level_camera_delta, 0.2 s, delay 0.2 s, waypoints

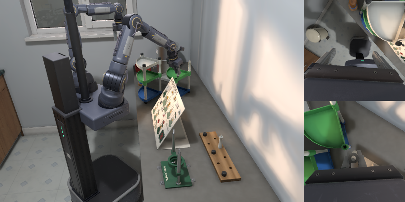R 162 678 1606, 27 93 23, 65 0 -76, 17. L -242 492 1792, 0 100 0, 71 0 -71, 110. Base. Camera 936, -1 49 87, 100 3 0

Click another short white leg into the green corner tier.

R491511549501488500483 L501500499 B501500500
